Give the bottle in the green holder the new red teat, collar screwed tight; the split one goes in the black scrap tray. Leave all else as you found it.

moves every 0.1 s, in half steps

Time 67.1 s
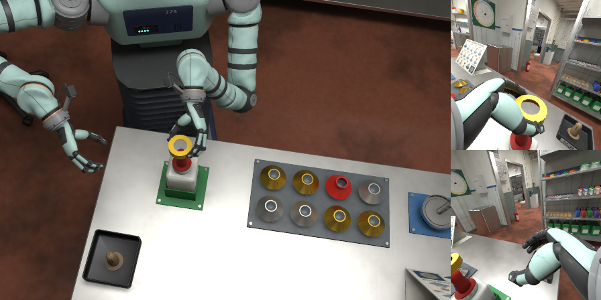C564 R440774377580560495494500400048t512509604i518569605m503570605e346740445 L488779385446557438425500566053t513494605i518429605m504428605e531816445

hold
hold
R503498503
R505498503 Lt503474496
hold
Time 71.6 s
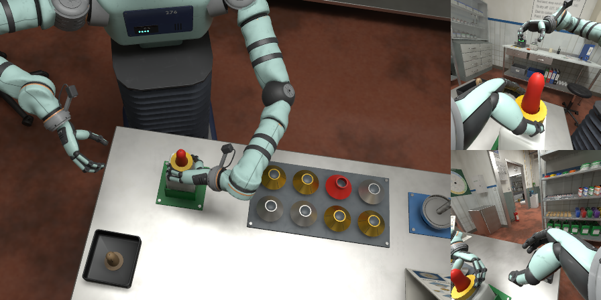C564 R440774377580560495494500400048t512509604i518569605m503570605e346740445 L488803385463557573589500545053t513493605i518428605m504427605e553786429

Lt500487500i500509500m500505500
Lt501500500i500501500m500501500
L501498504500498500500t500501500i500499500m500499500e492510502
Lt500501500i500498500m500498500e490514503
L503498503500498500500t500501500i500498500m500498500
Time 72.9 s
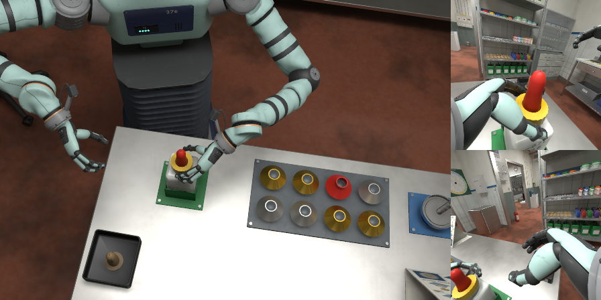C564 R441774377580560495494500400048t512509604i518569605m503570605e346740445 L488804386420559510511499599070t513502605i518420605m504419605e576800453

L494496514498408501500e463574536
L495496510496404501500e415592522
L495494506496400501500e373594509
L495494506498400501500
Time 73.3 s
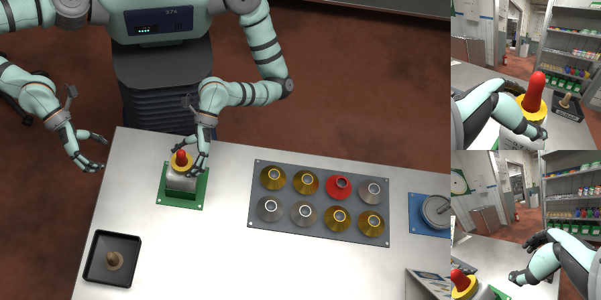C564 R440774377580560495494500400048t512509604i518569605m503570605e347741445 L488803386433557452442500581070t513502605i518420605m504419605e560819459

L494494508500404500500
L492496509499422498500
L492498509501444498500e392512507
L497498505501468498500
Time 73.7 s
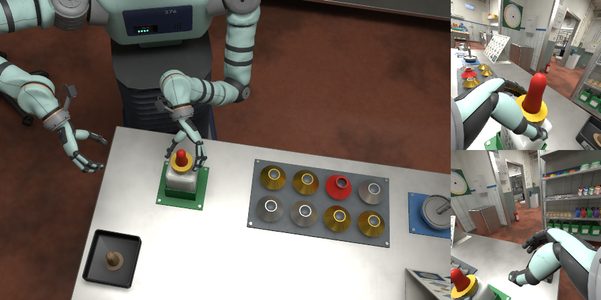C564 R440774377580560495494500400048t512509604i518569605m503570605e347741445 L488803386465557425409499542070t513502605i518420605m504419605e528828461

hold
hold
hold
hold
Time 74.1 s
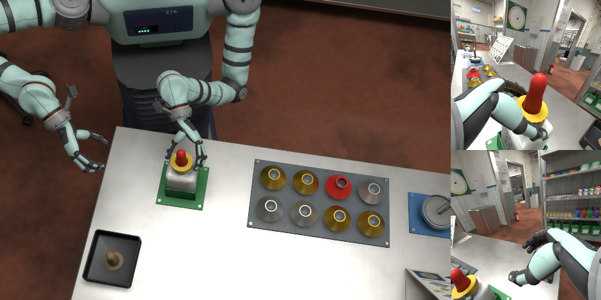C564 R440774377580560495494500400048t512509604i518569605m503570605e347741445 L488803386467557425408500540070t513502605i518420605m504419605e525828461

hold
L499498502
hold
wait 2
L501496502t500495500i500505500m500506500
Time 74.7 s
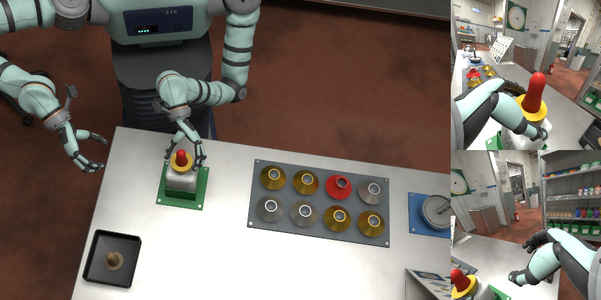C564 R440774377580560495494500400048t512509604i518569605m503570605e347741445 L488803386468558425408500540070t513502605i518420605m504419605e525828461

hold
Li500504500m500505500
L502498501t500496500i500504500m500505500
Lt500496500i500505500m499500500
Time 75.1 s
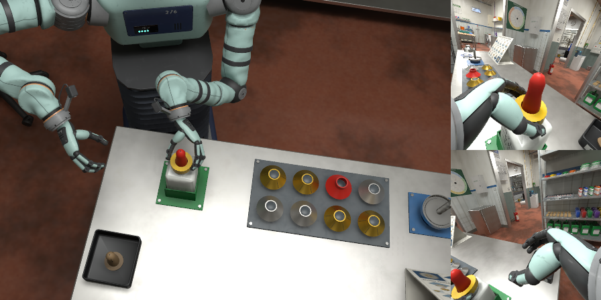C564 R440774377580560495494500400048t512509604i518569605m503570605e347741445 L487803386468558425408500540060t513497605i518425605m504424605e525828460

Lt500496500
Lt500499500i499500500m500501500
Lt500494500i500503500m500503500
Lt500489500i500507500m500505500
Lt501486500i500510500m500505500
L502496501500508500500m500505500
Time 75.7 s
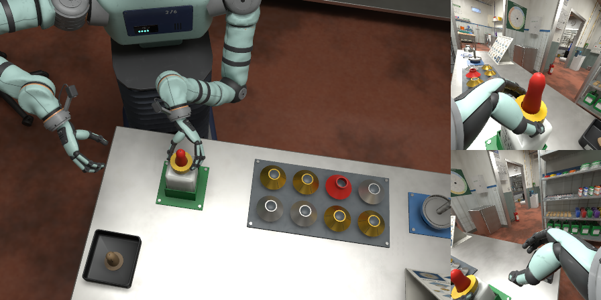C564 R440774377580560495494500400048t512509604i518569605m503570605e347741445 L487803386467558425409500541055t513494605i518427605m503426605e525828460

L504496501500524500500t501486499m500506499
L506498498500542500500i500510499
L508498498500560500500e623476484
L508498498500570500500e649454482
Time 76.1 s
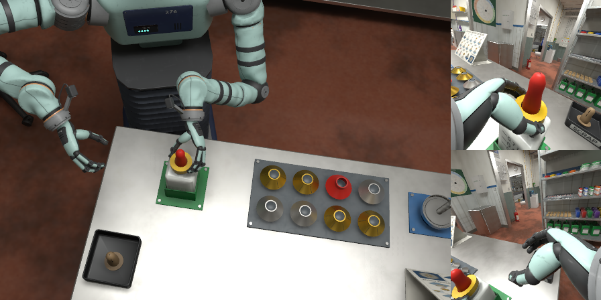C564 R440774377580560495494500400048t512509604i518569605m503570605e347741445 L488803385443558442429500571055t513494605i518428605m503427605e542825459

L507498496500574500500
L505498496501576502500
L503498497501574502500
L503498495500574500500
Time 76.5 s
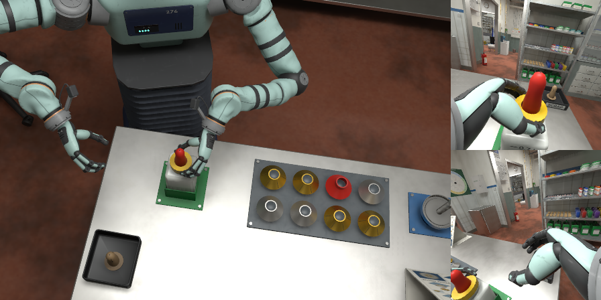C564 R441774377580560495494500400048t512509604i518569605m503570605e347740445 L487804386421558482479500598055t514494605i518428605m503427605e570811457

L502498493502576499500
L504498493502574501500e534424467
L503498491501570502500t498487499
L500496492501572502500e467480452
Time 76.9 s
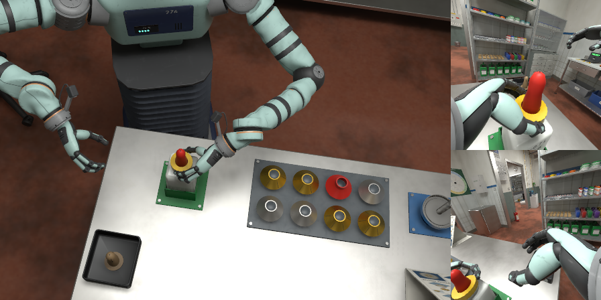C564 R440774377580560495494500400048t512509604i518569605m503570605e347741445 L488804385423558528534499594055t513494605i518428605m503427605e578795451

L498496492500574500500e440492441
L494496495501574502500
L495496497501574502500
L496496499498566501500
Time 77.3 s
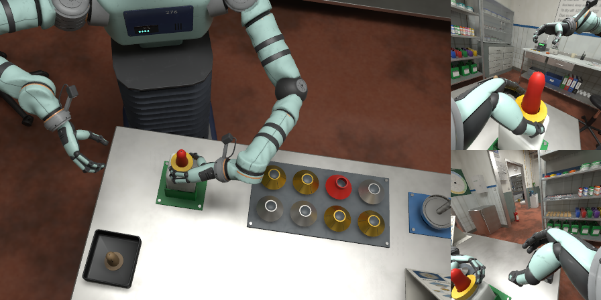C564 R440774377580560495494500400048t512509604i518569605m503570605e347741445 L488803385449557565579500561055t513495604i518428605m503427605e564791436

L496496501498550501500
L496496501500530500500
L499496502499514498500
hold
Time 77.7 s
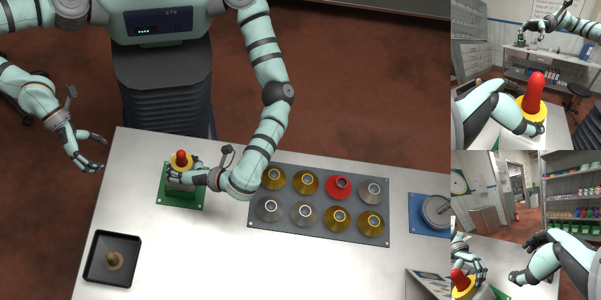C564 R440774377580560495494500400048t512509604i518569605m503570605e346740445 L488803385463557573589500545055t513495604i518428605m503427605e553786429

hold
hold
L501496504500498500500t500493500i500504500m500502500e492510500
Lt501500500i500500501m500501500e490514503
L501498504500498500500t500501500i500499500m500499500
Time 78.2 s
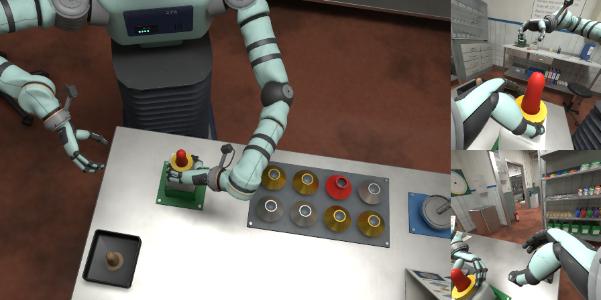C564 R440774377580560495494500400048t512509604i518569605m503570605e346740445 L488803385463558573589500545056t512495604i518428605m503427605e553787430

L501498504500494500500t500501500i500499500m500498500
L505496503500476500500t500502500i500498500m500497500e525528522
L507496504500456500500t500502500i500497500m500497500
L509498508500432500500t500505500i500493500m500495500
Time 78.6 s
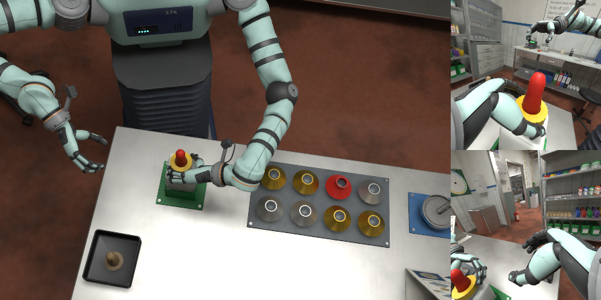C564 R440774377580560495494500400048t512509604i518569605m503570605e346741445 L488803385451558565579499561061t512498604i518425605m503424605e559793435

L509500510500412500500
L508500512500404500500e578538585
L505496515498404501500i500499500e553532572
L498496515496406501500e513546557
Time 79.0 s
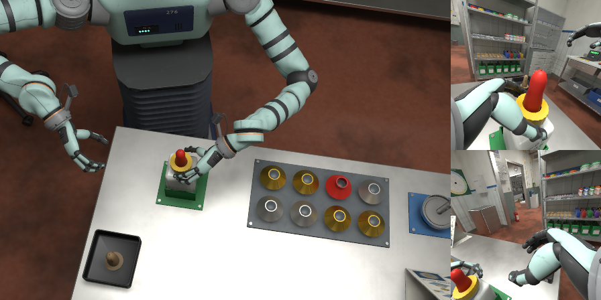C564 R441774377580560495494500400048t512509604i518569605m503570605e346741445 L488804385421559517520498598070t512502604i518419605m503420605e575801453

L494496514496406501500t501500500e462574539
L495494510498402501500e413592522
L497496505499400502500
L495496506498400501500
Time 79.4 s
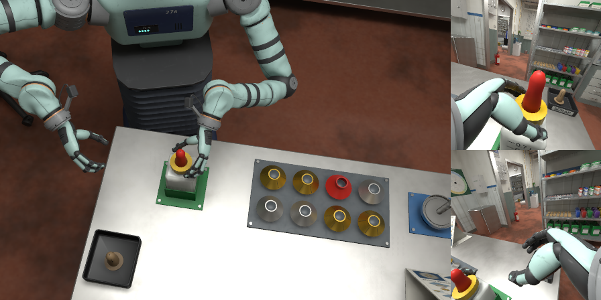C564 R440774377580560495494500400048t512509604i518569605m503570605e347741445 L488804385429557459450499586070t513502604i518419605m503420605e559820459

L494496508499404498500
L492496509499422498500
L492496507499444498500e391508506
L495498506501470498500e443498498
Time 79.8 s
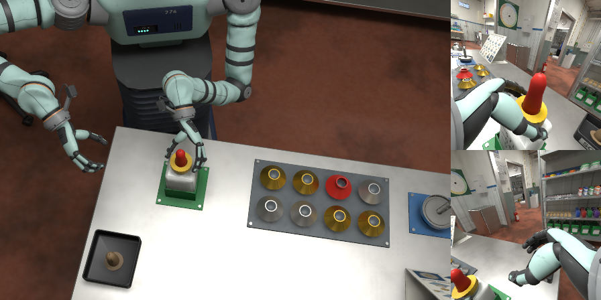C564 R440774377580560495494500400048t512509604i518569605m503570605e347741445 L488803386464557426410499544070t513502604i518419605m503420605e527828461

L501498502501490498500
L502498501
hold
Lt500496500i500503500m501503500
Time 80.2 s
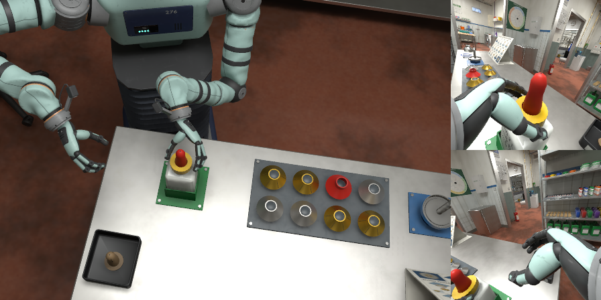C564 R441774377580560495494500400048t512509604i518569605m503570605e347741445 L488803386468557425408500540070t513502604i518419605m503420605e525828461

Lt500494500i500505500m501506500
Lt500494500i500505500
Lt500494500i500505500m500505500
Lt500495500i500505500m500505500
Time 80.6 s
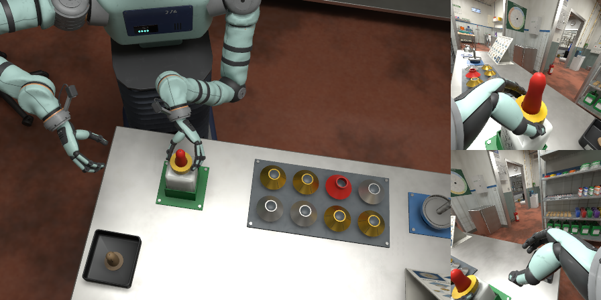C564 R440774377580560495494500400048t512509604i518569605m503570605e347741445 L487803386468557425408500540059t513496604i518424605m504425605e525828461

Lt500499500i500505500m500505500
Lt500497500i500501500m500501500
Lt500491500i500503500m500501500
Lt500485500i500506500m500503500
Lt500484499i499508500m500504500
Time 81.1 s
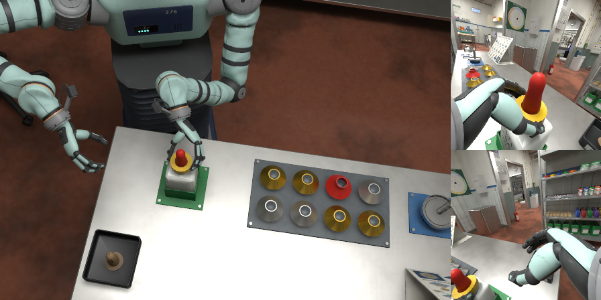C564 R440774377580560495494500400048t512509604i518569605m503570605e347741445 L487803386468558425408500540055t513494605i518427605m504427605e525828461

L501498502500502500500i499509500m500506500
L502498501500516500500i499510500
L506498500500532500500
L508500498500552500500e603486488
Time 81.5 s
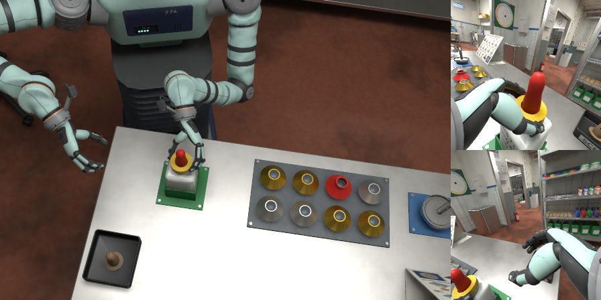C564 R440774377580560495494500400048t512509604i518569605m503570605e347741445 L487803385455558432417500555054t513493604i518427605m504427605e531828461

L507500496501566502500e637468482
L507500496501572502500e646450485
L505500496500574500500
L503500497502576499500
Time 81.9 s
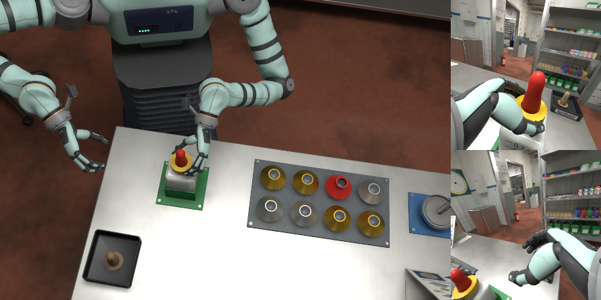C564 R441774377580560495494500400048t512509604i518569605m503570605e347741445 L488804385426558466458501591054t514493604i518427605m504427605e561818458

L503500495502576499500
L502500493501574502500
L502500493501574502500e550420472
L502498491502572501500e516438462
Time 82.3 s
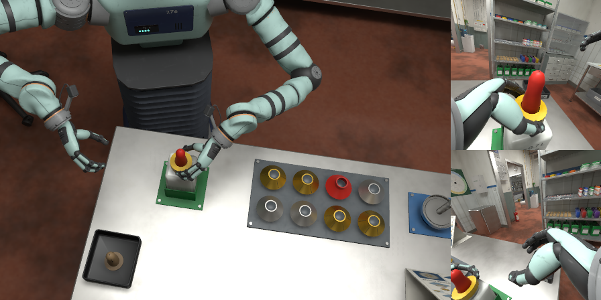C564 R441774377580560495494500400048t512509604i518569605m503570605e347741445 L488804386420558512514500599054t514493604i518427606m504427605e578800454

L501498489502572501500e482464455
L500498492500574500500e457482446
L496498495501574502500
L494498495501574502500
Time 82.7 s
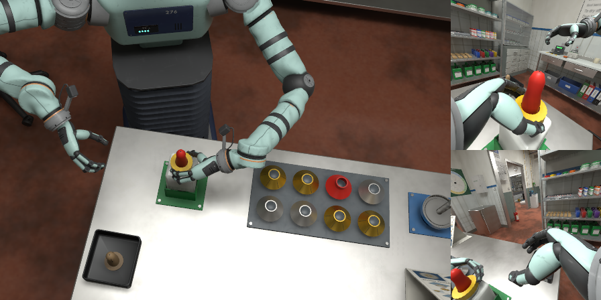C564 R440774377580560495494500400048t512509604i518569605m503570605e347741445 L488804385437557553565499576054t514494604i518428606m504427605e570794443

L495496497500572500500
L496496499500558500500
L496496501498542501500
L499496502498522499500e456486478
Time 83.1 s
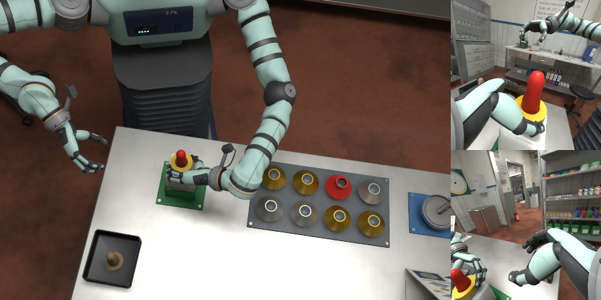C564 R440774377580560495494500400048t512509604i518569605m503570605e347741445 L488804385462557573589501546054t513494604i517428606m503427605e555787430

L499496504499506498500
hold
hold
Lt499489500i500506500m500504500
L501498502t500496500i500502500m500502500
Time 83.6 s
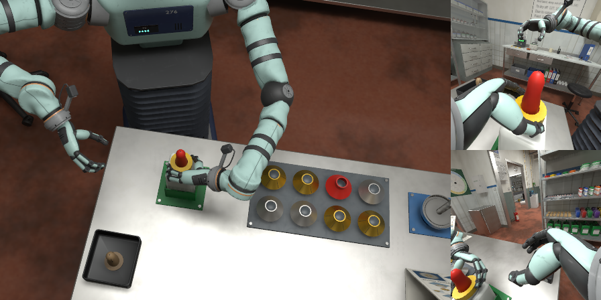C564 R440774377580560495494500400048t512509604i518569605m503570605e346740445 L487804385463557573589500545054t513494604i517428606m503427605e553787430

L501498502500498500500t501500500i500499500m500499500e492510500
L503498503500494500500t500501500i500498500m500498500e497518505
L504496505500476500500t500501500i500498500m500498500e525528522
L506496505500454500500t500502500i500498500m500497500
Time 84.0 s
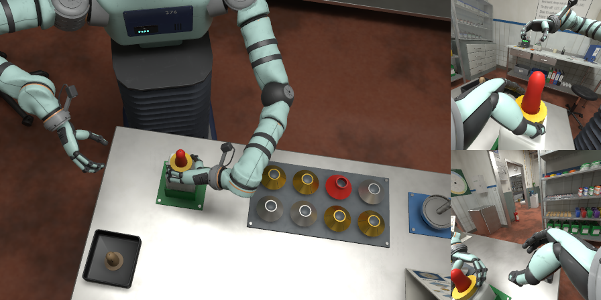C564 R440774377580560495494500400048t512509604i518569605m503570605e346740445 L487804385457557570585500553058t513496604i517426606m503425605e555791432

L509498508500430500500t500506500i500495500m500495500
L509500510500412500500t500506500i500495500m500495500
L510500512500406500500t500504500e573542584
L504498513498404501500e549536573
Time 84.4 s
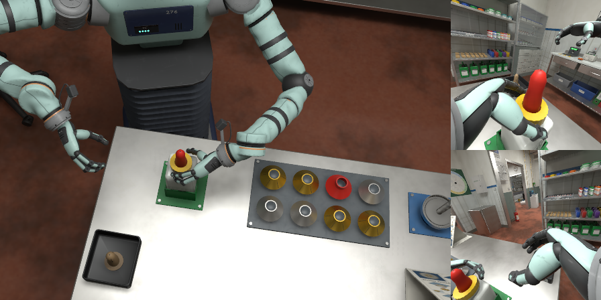C564 R441774377580560495494500400048t512509604i518569605m503570605e346740445 L488804385425558532538498593069t513502604i517421606m503420605e572801449

L498496515498406501500e510548555
L494496514498406501500e462574539
L495496510498402501500e411590525
L496494507498402501500e369592514
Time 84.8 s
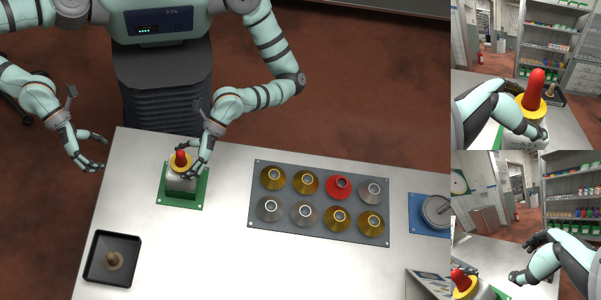C564 R441774377580560495494500400048t512509604i518569605m503570605e347741445 L487805386421558481476499597070t513502604i517420606m503420605e565816459

L495494506498402501500
L493496506498404499500
L492496509499420498500e348528510
L492498509501442498500e393506505
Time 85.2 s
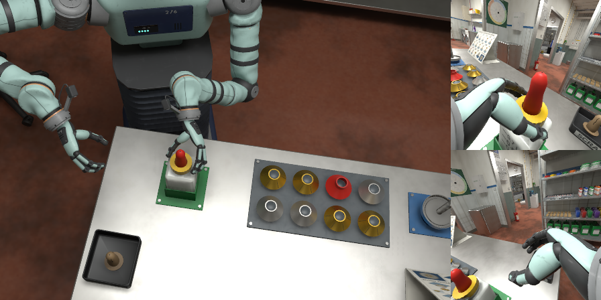C564 R440774377580560495494500400048t512509604i518569605m503570605e347741445 L488803385457556430414499552070t513502604i517420606m503420605e531829462

L495498506501470498500e440500503
L499498502
hold
hold
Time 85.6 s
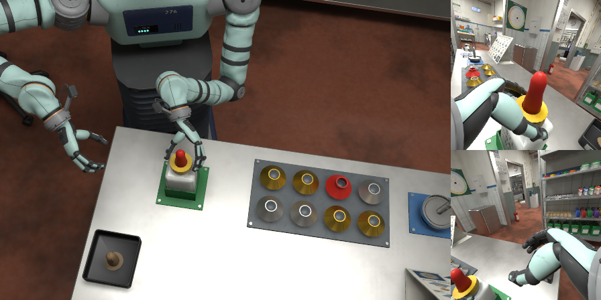C564 R440774377580560495494500400048t512509604i518569605m503570605e347741445 L488804386467557425408499540070t513502604i517420606m503420605e524829462

Lt500497500i500502500m500502500
Lt500494500i500504500m500505500
hold
Lt500495500i500504500m500505500
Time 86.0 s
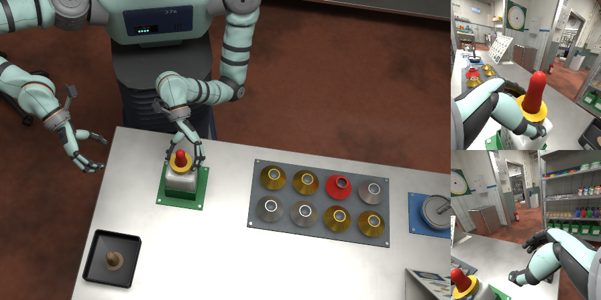C564 R440774377580560495494500400048t512509604i518569605m503570605e347741445 L487804386467557425408500540063t513498604i517423606m503423605e524829462

Lt500495500i500504500m500505500
Lt500495500i500504500m500505500
Lt499500500i500504500m500500499
Lt500495500i500502500m500501500
Lt500489500i500505500m500503500
Lt501484499i500508500m500505500
L503498503500502500500
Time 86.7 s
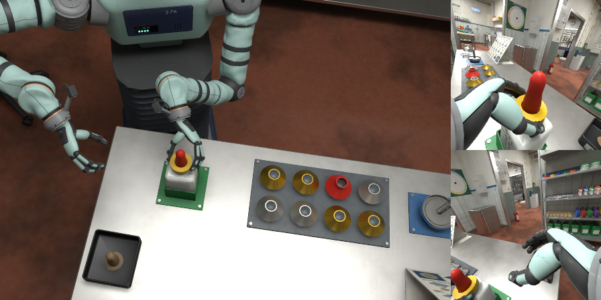C564 R440774377580560495494500400048t512509604i518569605m503570605e347741445 L487804386467557425408500540055t513494604i517427605m503426605e524829462

L504498501500514500500i500509500m500507499
L506498500500532500500t500486499
L508498498500552500500e602488486
L507498496500566500500e634470481
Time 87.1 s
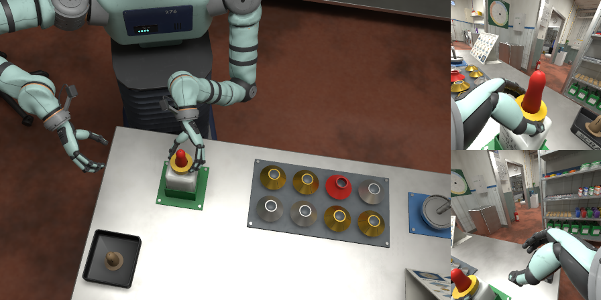C564 R440774377580560495494500400048t512509604i518569605m503570605e347741445 L488804385451558435420500560054t513493604i518427605m503426605e537828461

L507498496500572500500e643452484
L505498496500574500500
L505498494500576500500
L503498495502576501500
